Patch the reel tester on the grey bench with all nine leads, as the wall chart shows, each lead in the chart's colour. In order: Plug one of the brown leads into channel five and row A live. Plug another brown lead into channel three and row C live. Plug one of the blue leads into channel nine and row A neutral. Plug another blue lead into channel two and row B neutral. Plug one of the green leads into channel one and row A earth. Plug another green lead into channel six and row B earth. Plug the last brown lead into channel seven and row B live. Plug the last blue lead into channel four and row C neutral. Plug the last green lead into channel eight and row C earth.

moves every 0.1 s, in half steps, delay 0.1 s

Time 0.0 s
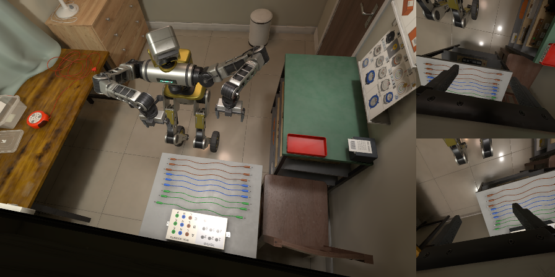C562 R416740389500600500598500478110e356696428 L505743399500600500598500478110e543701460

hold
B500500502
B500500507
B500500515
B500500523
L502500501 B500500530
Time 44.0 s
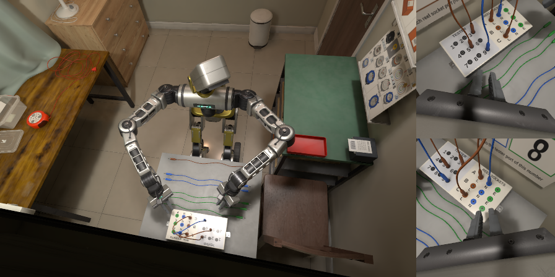C562 R423789302520590461430485431014e378732387 L492789304466589469457515589015e566731366

R480508576532476547508 L558508541515524444504
R481506574532476547500 L556508539515524444500
R481506572532476547500 L556508539515524444500
R481506572532476547500 L555508538515522444500
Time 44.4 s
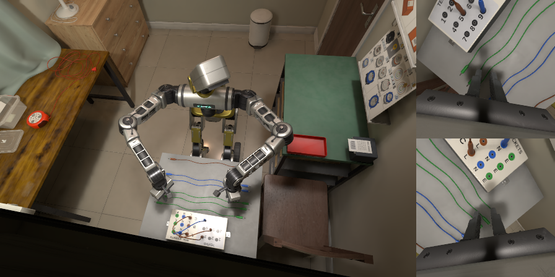C562 R420790316496598481446482418022e383726386 L503790311495598480477518596019e561726365

R481508574533478545500 L555508538515522444500
R480508576533478545500 L556510539515522444500
R480512576532478547500 L558514539515524444500e465484492
R479522578532478547500 L558528539513524443500e465488492
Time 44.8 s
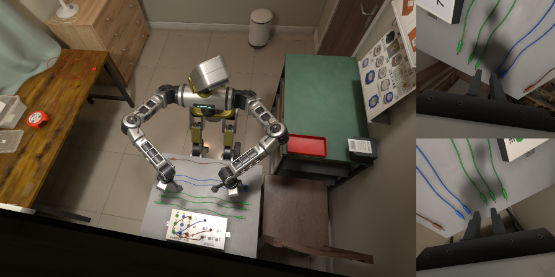C562 R415792332465594500466487407022e389722384 L515793319532594488500512599019e555722364

R479536578533478545500e538500483 L556542539512522447500
R483552560527482537500e539514480 L541550529511518455500
R491558539520486528500 L526554517509514467500
R496550518513492517500 L512546508505508479500
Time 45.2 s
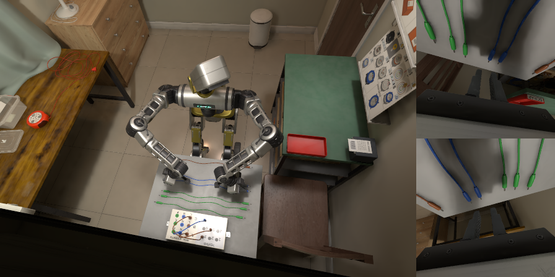C562 R412802344440579510481498402022e396724380 L524802325560580489516502599019e547724361

R498534506506496508500 L505532504e485524488
R499518502501498503500 L499516502501500496500e500520494
Le499508497
hold
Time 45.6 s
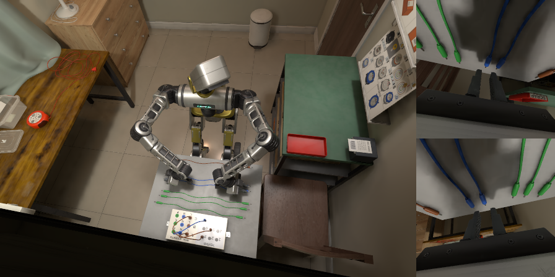C562 R412807345437577511483500401022e398727378 L524807326563577489517500599019e545728359

hold
R503514499 L501514498
R503528499 L501528498
R503536499 L501534498
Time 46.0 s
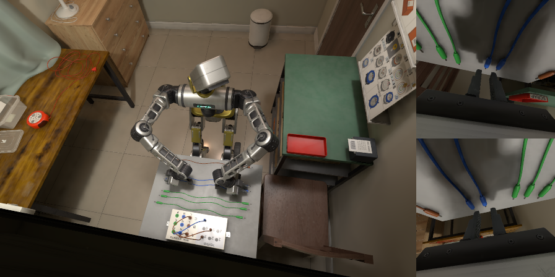C562 R412809345437577511483500401022e399729378 L524810325563577489517500599019e544729358

R503532499 L498530499e502528494
R500522500 L499524502e508528496
R500514500500500500478 L502516501499500502481e507520498
R500508500 Le504510499
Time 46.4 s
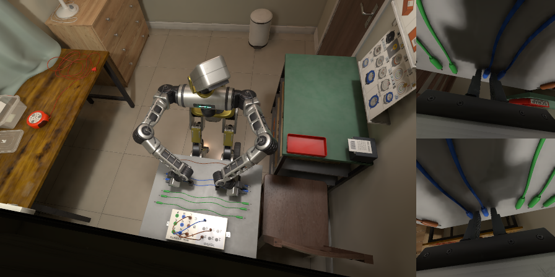C562 R412815345437577511483500401014e400733377 L524814325563577489517500599011e545734358

L500504500
hold
R500498500 L500500500
R498478499499502497500 L500478500499500504500
R498452499494504492500 L500450500497496509500
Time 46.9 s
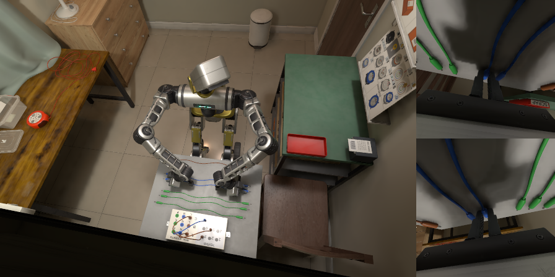C562 R412814345437577511483500401011e399732377 L524814325563577489517500598011e546734358

R500422500486512478500 L498416499494490523500
R501408498478518467500 L498398495491484539500
R503416492472522459500 L495408490489478549500
R504436489469522455500 L490430486488476553500
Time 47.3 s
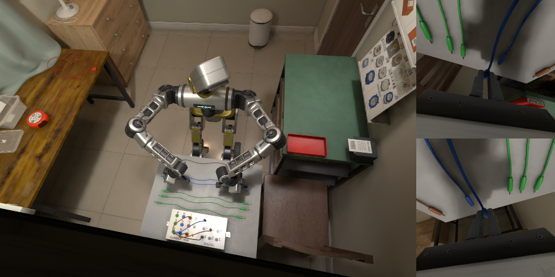C562 R412798345453588506473492404011e386721386 L524796324546588489508509599011e560725365

R504450482470522453500 L486448480488478553500
R505456479470522453500e432492557 L483454475485478554500
R507460473470524453500 L479462469485478554500
R510464470470522453500 L476468464487478555500
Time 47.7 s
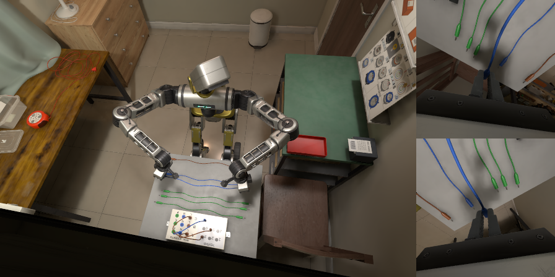C562 R413787341485598490453483413011e371719398 L521785320511598484486517598011e573726373

R510470465470522453500 L475476462487478555500
R511476462470522453500 L472480459485476554500
R514480454468524453500 L470486453485476554500
R516484446467524455500 L465490448487478555500
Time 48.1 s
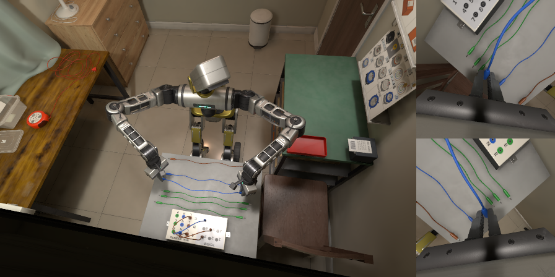C562 R416781333514594468434485427011e361725407 L515780312475593474463516592011e580731377

R521488433467522455500 L458494437487478555500e508528501
R524492419469522455500 L448496425485478554500e492524487
R529498404474520459500e512526472 L436498410486480546500e469528466
R537506394478516467500e530524449 L427504400489484537500e444532449
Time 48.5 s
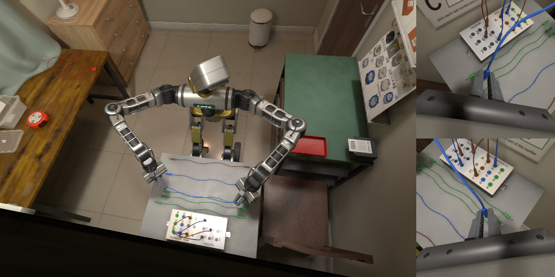C562 R420779318535575444419494442011e360731406 L505779297447575460444506583011e579737374

R541520394484510480500e546526434 L422516401494490523500e422530439
R543534401493504491500e560532425 L420530407496496511500e403530439
R546550410e570536427 L417548421496498505500
R547560419498500499500 L419562434
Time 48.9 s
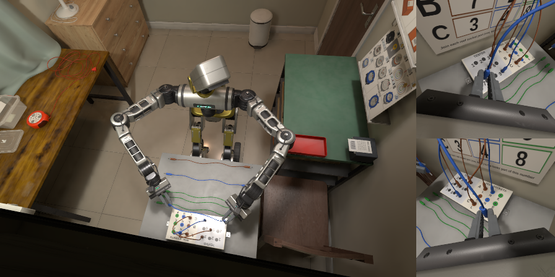C562 R429783296541565436415501447011e372738391 L489782277439564453439499579011e560744361

R542558434 L429562448
R535548449 L444550459
R525532464499500502500 L460538474
R517522476 L474526485
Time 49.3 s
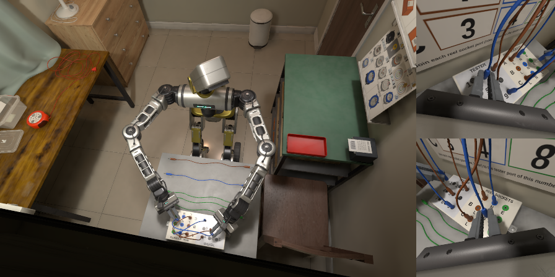C562 R437794283541564435415501447011e384746382 L476794266439563453438500579011e541752356

R508510488 L486512493
hold
hold
hold
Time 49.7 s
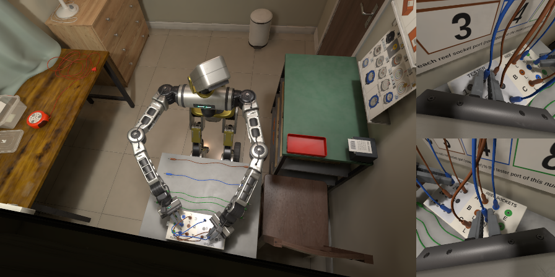C562 R438796281541564435415500447011e386747381 L474796265439564453439500579011e538754356

R500502500 L498500499
hold
hold
hold
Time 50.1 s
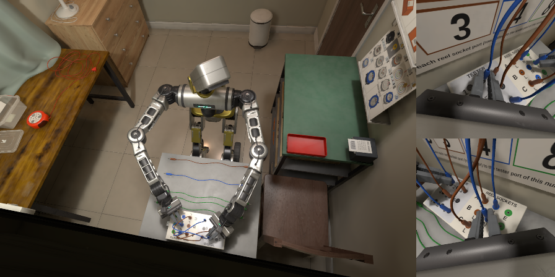C562 R438796281541564435415500447011e386747381 L473796265439564453439500579011e538754356

hold
R501508503 L501508498
R501514503 L501516498
R499518502 L500518500499500502500
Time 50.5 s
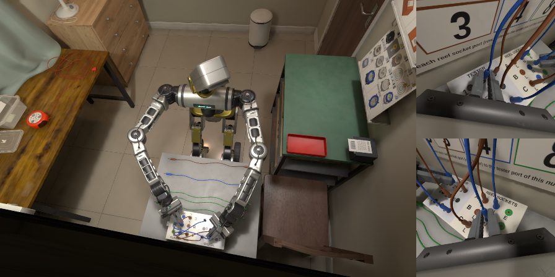C562 R438798281541564435415500447011e386748381 L473798265439564453439500579011e537755356

R499516502 L500516500
R500520500 L500522500
R499530502 L500528500
R499538502 L500536500
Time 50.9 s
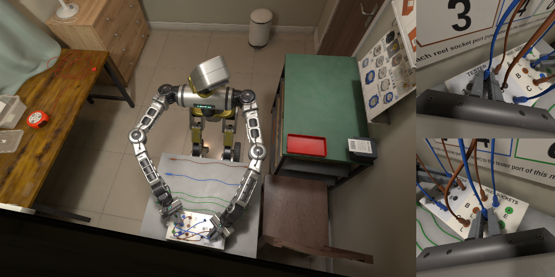C562 R438801281541563434415500447011e386750381 L473801265438562452439500579011e537757356

R502542501 L500542500
R501540503 L500538500
R502534501 L500532500
R501514503 L500514500
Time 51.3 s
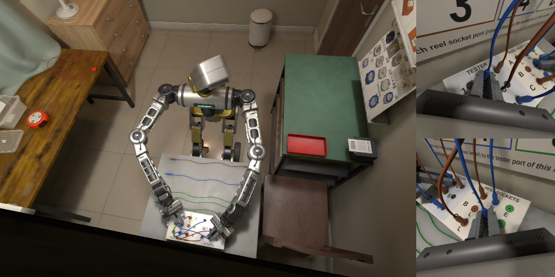C562 R438803281541562433415500447011e386752381 L473803265438561451438500579011e536759356

R501502503 L500500500
R501500503 L500498500
hold
hold
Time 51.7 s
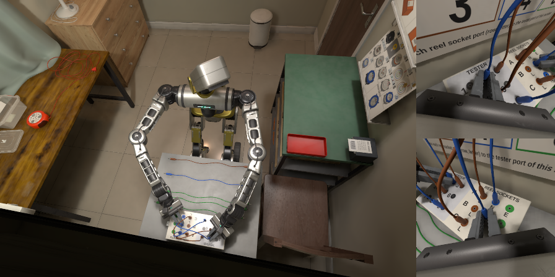C562 R438803281541564435415500447011e386751381 L473803265438563452439500579011e536758356

hold
hold
L502496501
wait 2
R499500502502500501510 L502496501500500500510
R499500502502500501504 L502496501500500500504
R497490509 L504488506
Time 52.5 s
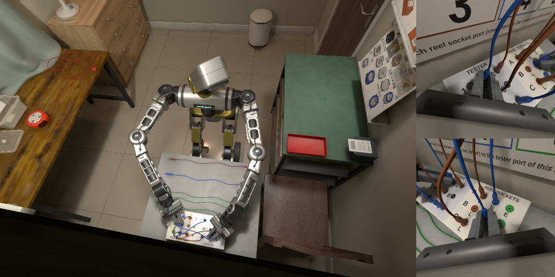C562 R438803281541564435415500447021e386751381 L474803264439563452438500579021e536758356

R490474518 L514476515
R476452534502498505500 L533456526502502494500
R465434553507494511500 L552434539505506487500
R454436558516488522500 L560436546507514473500
